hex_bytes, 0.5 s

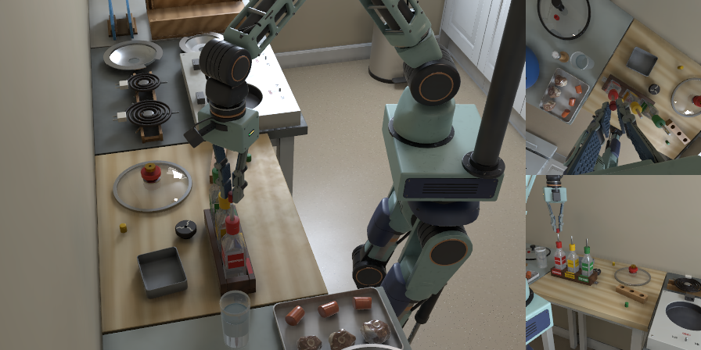R -63 848 981, 1 100 -1, -86 1 51, 15. Base. Camera 1972, 0 64 77, 100 0 0

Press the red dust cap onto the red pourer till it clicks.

82981288E800800800FDF800800800
